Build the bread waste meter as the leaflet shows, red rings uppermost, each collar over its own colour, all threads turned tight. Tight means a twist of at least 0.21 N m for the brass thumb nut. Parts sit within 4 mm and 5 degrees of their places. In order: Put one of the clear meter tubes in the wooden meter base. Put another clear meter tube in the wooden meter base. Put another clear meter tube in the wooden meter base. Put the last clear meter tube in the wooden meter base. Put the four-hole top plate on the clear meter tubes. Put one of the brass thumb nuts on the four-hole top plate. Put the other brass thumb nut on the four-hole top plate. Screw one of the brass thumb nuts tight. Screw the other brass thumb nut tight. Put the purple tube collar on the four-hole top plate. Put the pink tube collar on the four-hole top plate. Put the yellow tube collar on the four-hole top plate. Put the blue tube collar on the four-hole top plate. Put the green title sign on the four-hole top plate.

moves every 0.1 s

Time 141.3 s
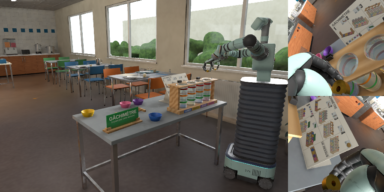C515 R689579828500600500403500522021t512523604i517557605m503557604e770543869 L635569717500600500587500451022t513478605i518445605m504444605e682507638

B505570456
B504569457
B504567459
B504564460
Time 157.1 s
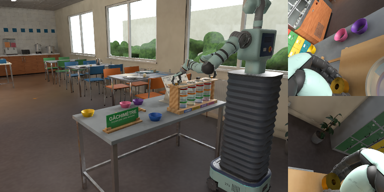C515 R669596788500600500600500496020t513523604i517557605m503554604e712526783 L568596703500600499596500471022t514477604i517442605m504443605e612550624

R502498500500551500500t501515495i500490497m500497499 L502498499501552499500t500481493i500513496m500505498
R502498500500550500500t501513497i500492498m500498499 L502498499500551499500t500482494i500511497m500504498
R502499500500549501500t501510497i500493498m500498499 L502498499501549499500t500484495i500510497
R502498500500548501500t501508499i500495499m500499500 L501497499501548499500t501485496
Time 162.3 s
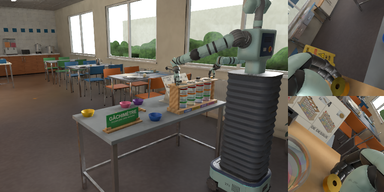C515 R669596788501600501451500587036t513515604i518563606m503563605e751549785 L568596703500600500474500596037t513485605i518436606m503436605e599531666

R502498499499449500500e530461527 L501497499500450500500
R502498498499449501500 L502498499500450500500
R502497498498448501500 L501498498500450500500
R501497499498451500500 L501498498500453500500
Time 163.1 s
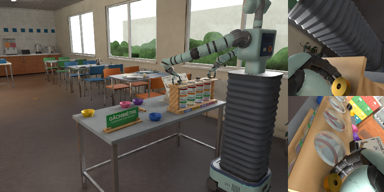C515 R669596789501600501406501466036t513515604i518563606m503563605e757520800 L568596704500600499401500489037t513485605i518436606m503436605e598529664

R500497500499459500500e486518495 L502498498501460500500
R501498498499454501500 L502498498501455500500
R501497498499450501500 L502498498501451501500
R501498499500449500500 L502498498501450501500e501493447
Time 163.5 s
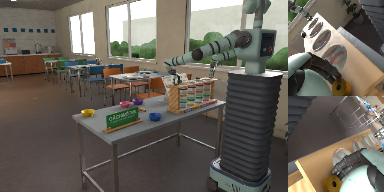C515 R670596788499600500452499412036t513515604i518563606m503563605e748527797 L568596703500600499432499426037t513485605i518436606m503436605e596530641

R500499499500449500500 L501499498501450500500
R500499500501449499500 L501499498501450500500
R501499500501453499500 L502499499501454501500
R502498500501459499500 L503498500501461501500
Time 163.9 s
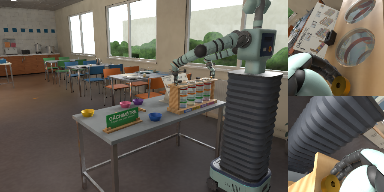C515 R669596788499600498523499403036t513515604i518563606m503563605e728528791 L567596703501600499499499400037t513485605i518436606m503436605e598523624

R502498500502464499500 L504497500501466501500
R502498501502466499500 L505498500501467501500
R502499501501465499500 L505498501501467500500e505510492
R502499500502465499500e479496489 L504498501501466500500e511527490
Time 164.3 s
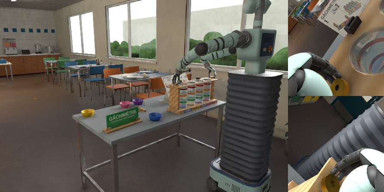C515 R669596788500600498570499428036t513515605i518563606m503563605e717527785 L568596703501600500549499413037t513485605i518436606m503436605e598519620

R502498500502461500500 L501499499500461501500e511531496
R501497501501455500500 L500498499500454501500
R501499500501451500500e493498496 L501497500500450501500
R502499500501450500500 L502498500499449501500
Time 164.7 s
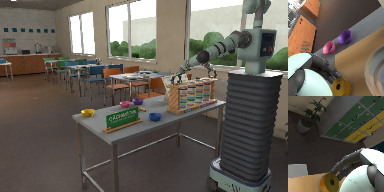C515 R669596788500600499600500491036t513515605i518563606m503563605e712526783 L568596703501600501594499465037t513485605i518436606m503436605e602532621

R502499501501450500500 L502499501499449501500
R502499501501450500500 L502498501499449501500
R502499500501461500500 L503498500498461501500
R501498500501482500500 L503498500498482501500
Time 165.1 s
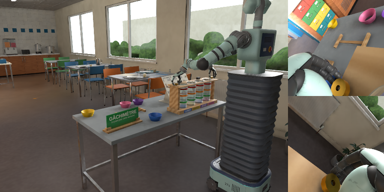C515 R669596788500600500587500550036t513515605i518563606m503563605e717529785 L568596703500600501597500525037t513485605i518436606m503436605e606546635

hold
hold
hold
hold
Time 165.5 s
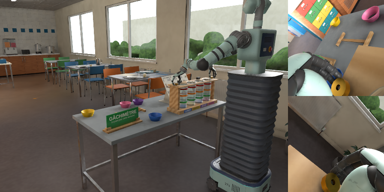C515 R669596788501600500585499553036t513515605i518563606m503563605e718529785 L568596703499600500596501529037t513485605i518436606m503436605e606547636

hold
hold
R502500500
hold
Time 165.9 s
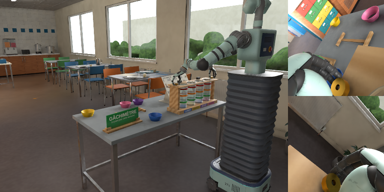C515 R669596788501600500585499553036t513515605i518563606m503563605e718529785 L568596703499600500596501529037t513485605i518436606m503436605e606547636

hold
hold
R502498500t500506500i500494500m501495500 Lt500493500i500506500m500505500
hold
Ri500494500m500495500 Lt500493500i500506500m500505500
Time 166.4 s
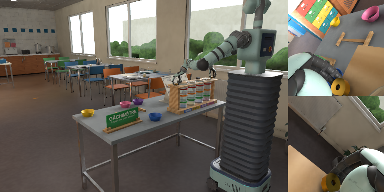C515 R669596788501600500585499553027t513520605i518559606m504559605e718529785 L568596703500600500596500529028t513480605i518441606m503440605e606547636

Rt500503499i500497499m500499499 Lt500499500i500504500m500505500
Rt501515496i500490497m500495498 Lt501488497i500508498m501503499
Rt503527490i499482494m500492497 Lt502477492i499514495m501505498
Rt504532486i499479492m500490497 Lt502476491i499515495
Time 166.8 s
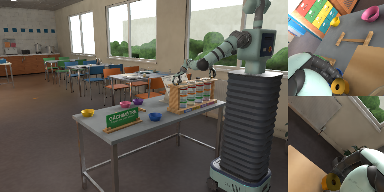C515 R669596788501600500585499552021t512523604i517557605m503555604e718529785 L568596703500600500596500529022t513478605i518443605m504443604e606547636

Rt504531487i499479492 Lm500506498
R502498500500511500500t504529488 L501498499500511500500t501478492e495490491
R502498500500532500500t504526490i500482494m501494498 L501498499500532500500t501479493
R502498500500546501500t504521493i500485496m501496499 L501498498500546500500t501480494i500513496m500505499
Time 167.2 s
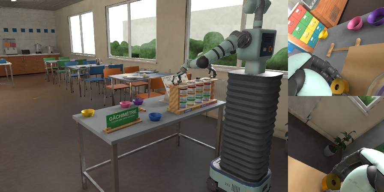C515 R669596788501600500595499532020t511522604i518556605m503554604e715527784 L568596703500600500600500507022t513477604i517443605m503444604e605542631

R502498500500551501500t503517495i500489497m500498499 L501498498500550500500t501482495i500512497m500504499
R502499500500552500500t503512497i499491498m500499500 L501498499500551500500t500484495i500511497m500503499
R502499500500551500500t503509498i499494498m500501500 L501498499500552499500t500485496i499510498
R502498500500547500500t503507499i499495499 L501498499501549499500t500487497i499508498
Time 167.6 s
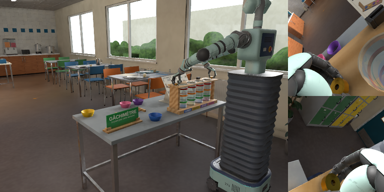C515 R669596788500600500586500449022t512521604i518556605m504555604e712525783 L568596703500600499569499428022t513478604i518443605m503443605e602529619

R502498500499542500500t503506499i499496499m500501500 L502498500501542499500t500488497m501502499e489468501
R502499500499538501500t503508498 L501498499501537500500t500489497i500507498
R502499500500536501500t503511498i499494499m500499500 L500498499501536500500
R503498500500536500500t503513497i499492498m500498500 L500497499500535500500i500508498e496498511
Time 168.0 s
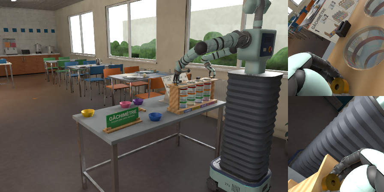C515 R669596788500600500543500410022t512521604i518557606m504556604e719526788 L568596703500600499519499402023t513478604i518443605m504443604e598518621

R503498500499536500500t503516496i499489497m500497499 L500497500500535500500t500485496i499511497m500504499
R502499499499540501500t504515496i500490497 L500498501501541500500t501483495i499512497m500505499
R502499499500547501500t504513496i500491497m500498499 L501497500501547499500t500482495
R503498499500550500500t504512497i500493498m500499500e546498515 L501497500501550499500
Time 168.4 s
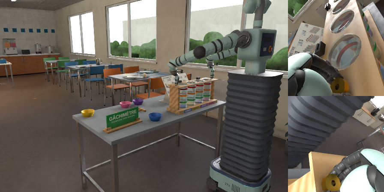C515 R669596788500600501479501402022t512521604i518556605m503555604e734527794 L568596703500600500455500411022t514477604i518443606m503443605e597525628

R503498500499551500500 L501498501501551500500t499485496m500504499
R503498500499551501500t504514497i500492498 L502497501500551500500t499487496i499510497
R503499499500551501500e535486507 L502497501499551500500t499489497i499508498m500503499
R502499499500546501500t504513497m500498499 L502498502500546501500t499490497
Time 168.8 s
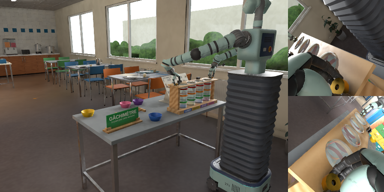C515 R669596789501600501417502445022t512522604i518557605m503555605e752522799 L568596703501600501406501467023t513478605i518443606m503443605e596529650

R502498499500539501500t504512497 L502497501500539501500t500490498i499507498m500502499
R503499497500535501500t503510497i499492498e508488503 L502497501499537500500t499490498
R502499496499535501500m500499500e517516496 L502497501499537501500
R502499497499538501500t503509498e521537489 L503497501499538501500t499489497
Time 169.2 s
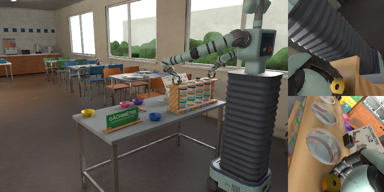C515 R669596789501600499400501497022t511522604i518557605m503556605e757520800 L567596703500600500403500523023t514478605i518442606m503443605e599529667

R502499498500541501500t505512497i499491498m501498499 L503497501500541501500
R502498498501546501500t505514497i499490498m501497499 L503497500500546500500i500509498m501503499
R501498498501550501500t505513497i499489497 L503497500499550500500t498488497
R500498498501551501500t504512497 L503497500500551501500i499509497e496501491
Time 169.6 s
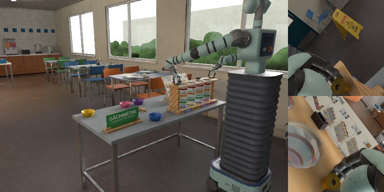C515 R669596789500600499422501563022t513522604i517557606m504555605e760536793 L567596703500600500441500581023t514478605i519443606m504443605e600529672

R500498498501552500500t503511497i500491497 L503498499500551500500
R500498498501552500500t503510498i500492498 L503498499500552500500
R501498498502551499500m500499499e463535469 L503497500500551500500i500508498
R501498499502551499500t503511497 L503497500500551500500t499486496i500509498
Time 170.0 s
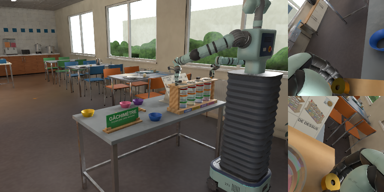C515 R669596789500600499480501598022t513521605i518557605m504555604e748552782 L568596703500600500506500600023t514478605i518443605m504443605e598531663

R500498499501543500500e464535454 L503497499500543500500
R501498498501522499500m500499500 L502497499500523500500
R502499499501506499500t504512497i499492498m500498500
Rt504513497i499489497m500497499 Lt498488497i499508498
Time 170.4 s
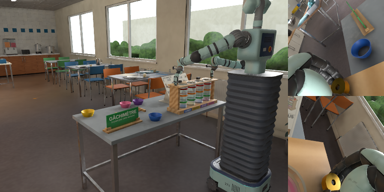C515 R669596788500600499520501598022t513522604i518557606m504556604e739562769 L568596703500600500544500590023t514478605i519444605m504443605e599535655

hold
Rt502508498i500494498m500498499 Lt499493499i499505499m500501500
R501498499t500502500i500499500m500500501 Lt500499500i500501500m500501500
Rt500499500i500501500m500501500 Lt500501500i500499500m500499500
Rt500499500i500502500m500502500 Lt500501500i500499500m500498500
Rt500498500i500502500m500503500 Lt500501500i500498500m500497500
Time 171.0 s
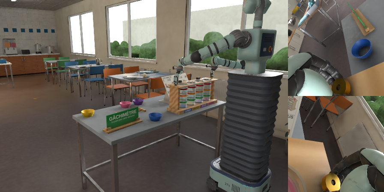C515 R669596788500600500519500598025t513520605i518559606m503557604e739562769 L568596703500600500544500590027t514481605i518442606m504442605e599534655

Rt500498500i500503500m500503500 Lt500502500i500497500m500497500
Rt500495500i500505500m500505500 Lt499506499i500495499m500495500
Ri500504500 Lm500497500
Ri500502500m500504501 L502498500t499503499m500498500
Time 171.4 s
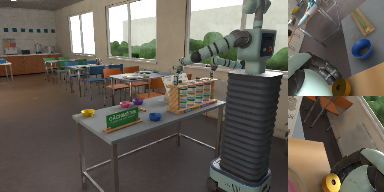C515 R669596788500600500519500598033t512517605i518564606m503561605e739562769 L568596703500600500544500590035t514485605i518438605m504437605e599534655

Lt499500500i499499500
R501498500500492500500 L501498500500492500500m500499500
R501498500500473501500 L501499499500472500500
R502499500500456501500 L502499500500456500500
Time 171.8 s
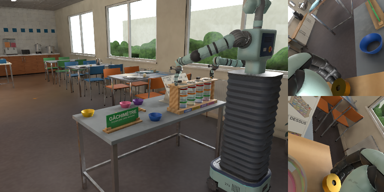C515 R669596788500600501492499600036t512515605i518564606m503564605e743558775 L568596703501600500517500599036t513485605i518437605m504436605e599533659

R503499501500450500500 L502497501499450500500
R502498501499449500500e533460534 L502497500499450500500
R501498500499449500500 L502497499500450501500
R501498498499448500500 L501497499500450501500
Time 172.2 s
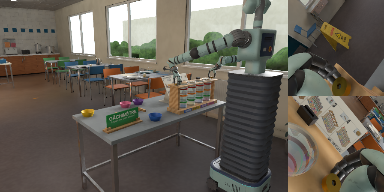C515 R669596789501600501424500565036t512515605i518564606m503564605e757542791 L568596704500600500442500581036t513485605i517437605m504436605e599529670

R502497498499448501500 L500498498500450500500
R501497499498451501500e506459518 L501499498501452500500
R501498500498455500500 L501498499501457500500
R501498500499459501500 L501498498500461500500
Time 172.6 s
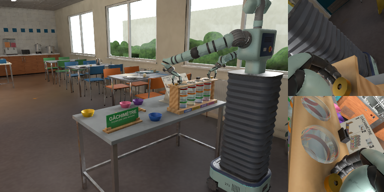C515 R670596788501600501400501498036t512515605i518564606m503564605e760525798 L568596704500600500403500524036t513485605i517437605m504436605e599528671

R500497501499462501500 L501499498500463500500
R500497502500464500500 L501498498501464500500
R499497500500464500500 L501498498501464500500
R500497498499458500500 L502498498501459500500
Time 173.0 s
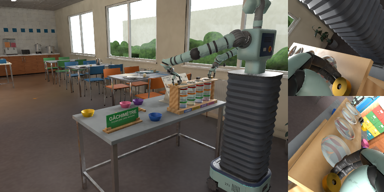C515 R669596789501600501417501444036t512515605i518564606m503564605e754520800 L568596704500600499406500466036t513485605i517437605m504436605e596529656

R501498498499452500500 L502498498501453500500e497498448
R501498498499450500500 L501498498501450500500
R500498499499449500500 L501499498501450500500
R500499499500449500500 L502499499501451501500
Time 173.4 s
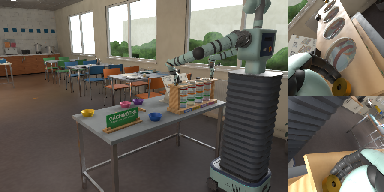C515 R669596788499600499470499405036t512515605i518564606m503564605e739526796 L568596703501600499448500415036t513485605i517437605m504436605e597527633

R501499500501450499500 L502499499501451501500e502480465
R501499500501456499500 L503499499501457501500
R501499500501463499500 L503498499501465501500
R502498500502467499500 L504497500501468501500
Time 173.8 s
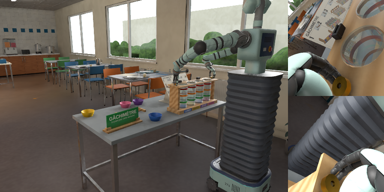C515 R669596788499600498542499409036t512515605i518564606m503564605e722527789 L567596703500600499518499402036t513485605i517437605m504436605e597517623

R502498500502467499500 L505498500501468500500e501498495
R502499500501466500500 L505498501501468499500e508520489
R502499500501466500500 L502498500500466500500e510528491
R501498499502461500500 L501498499500459501500
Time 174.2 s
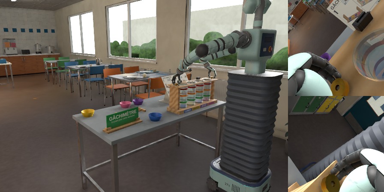C515 R669596788499600499582500443036t512515605i518564606m503564605e715526784 L568596703501600500564499423036t513485605i517437605m504436605e599522619

R501498500502454500500e489497493 L501498500500453501500
R502499500501450499500 L501498500499450501500
R502499501501450499500 L501498500499449501500
R502499501501450500500 L502498500499448501500
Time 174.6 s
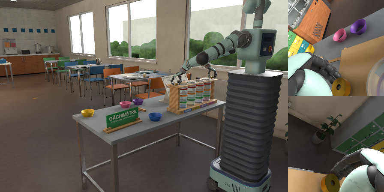C515 R669596788501600500600499506036t512515605i518564606m503564605e713526783 L568596703501600501598499480036t513485605i517437605m504436605e602535625

R502499500500451500500 L502498501498450501500
R501499499500468500500 L503498500498467501500
R501499499501489500500 L503498500498488501500
hold
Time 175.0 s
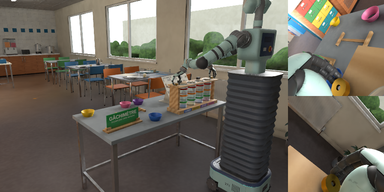C515 R669596788501600500585499553036t512515605i518564606m503564605e717529785 L568596703500600500596500529036t513485605i517437605m504436605e605544636

R501498499500500500500
hold
Rt500503500i500497500m500498500 Lt500498500i500501500m500501500
Rt500506500i500494500m500495500 Lt500495500i500504500m500504500
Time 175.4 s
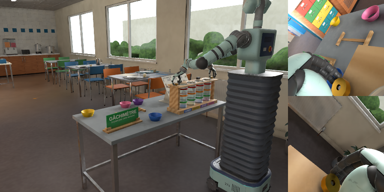C515 R669596788501600500585499553035t512516605i518563606m503563605e718529785 L568596703500600500596500529036t513485605i517437605m504436605e605544637

Ri500494500m500495500 Lt500495500
Rt500505500i500494500m500494500 Lt500495500i500504500m500504500
Rt501505499i500496499m500498499 Lt500496500i500504500m500504500
Rt501515496i500490497m500496498 Lt500501500i500504500m500504500
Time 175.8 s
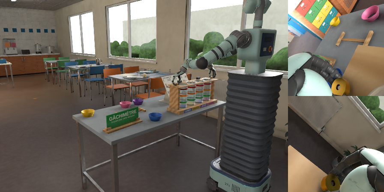C515 R669596788501600500585499553024t513521605i518557606m503557605e718529785 L568596703500600500596500529026t513480605i518441605m504442605e605544637

Rt502521493i499487495m500495497 Lt500491498i500505499m500502500
Lt502479493i500511497m500504498
R502498500500501501500t502520494i499486496m500495499 L502498500500501500500t503470488i499516494m500507497
R502498500500518501500 L501498499500517500500i499516494
R502499499500538500500i500485496 L501498499500538500500t502472488i499517494m500508497e491476470
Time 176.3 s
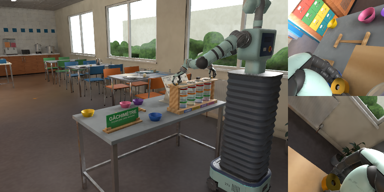C515 R669596788500600500590500543021t511522604i518556605m503555604e716528785 L568596703500600500598500518022t514477604i517443605m503443604e604543634

R502498499500548500500t504520494i499487496 L501498498501548500500t502473489m500507497
R501498499500551500500t504519494i499488496m500497499 L500498498501551500500t501476491i500515495
R502499500500551500500t503515496i499490498m500498500 L501498499500552500500t500478492i500514496m501505498
R502498500500550500500t502512497i500492498m500499500 L501498499500551500500t500480493i500512497
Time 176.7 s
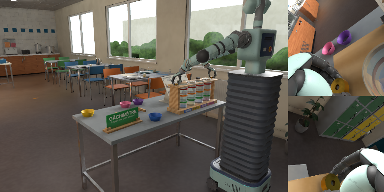C515 R669596788500600500595500468021t512522604i518556605m503555604e712525783 L568596703500600499584499446021t514477604i517443605m503443604e601529621

R502498500500545500500t502511497i499493498m501500500 L501498499501546500500t500481494i500511497m501504499
R502499500500539501500t502508498i499495498m500501500 L501498500501540499500t500482494e489468505
R502499500499535501500t502507499i499496499 L501498500501536499500
R503498500499534501500t502508499i500495499 L499498500501534500500t501483495i499510497
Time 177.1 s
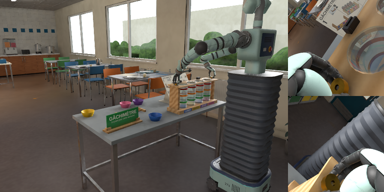C515 R669596788500600500558500419023t512521604i518557605m503556605e717526786 L568596703501600499535499406022t512477604i518443605m504442604e597517621

R502498500500534500500t502513497i500492498m500498499 L499497500500533501500e501514506
R502499499500535500500t502515496i500491498m500497499 L500497500500534500500t501483495
R502499499500540501500t503515496i499490497m500496499e534500515 L500498500501541499500m500504499
R502499499500546501500t504514497i499491498 L500498501501548500500t500484495i500510497
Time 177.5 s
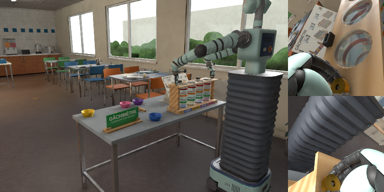C515 R669596788500600501505501400022t511521604i518556605m503555604e729526793 L568596703500600499480499402022t514477604i518443605m504443604e598524625

R502498500499550501500t504513497i499492498m501498500 L501497501501550500500t499483494
R502498500499551501500t503512497i499493498m501499500e545496511 L501497501501551500500
R503499500500550501500t503510498i499494499 L501498502500552500500t499481494i499511497m500505498
R503499500500550501500t502508498i500495499m500500499 L502498502500551500500i499512496
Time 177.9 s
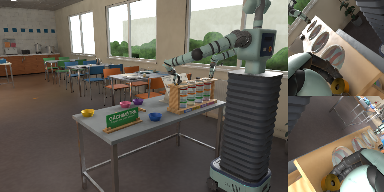C515 R669596789501600501441501419022t512521605i518556605m504555605e748524798 L568596703500600501423501436022t514477604i518443605m504443605e596530645

R502499499500544501500t502507499i500495499 L502497502500545500500t500478493i499515496m500508498
R502499499500538501500t502506499i500495499m500499500 L502497502499539501500i499514496
R503499498500535501500t502507498e508487503 L503497501499536501500t500479493
R503499496499535501500t502509498i499493498e516515496 L503497501500537501500t500481494i499512497m501506498
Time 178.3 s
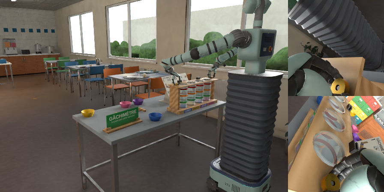C515 R669596789501600500402501478023t512521605i518557606m504556605e755517800 L568596703501600500400501503021t513477604i518444605m503444605e598529664

R502499497500537501500t502508498i499494498e520535490 L503497501500539501500t500483495i499510497m501505498
R502499499501541500500t504508498m500498499 L503497501499542500500t499487497i499508498m500504499
R502499499501547500500t505510498i500493498m500497499 L503497501499547500500t498488497i499507498
R501498499501550501500t504512498i500490498m500496499 L503497501500550501500t498489497m500503499e500499500
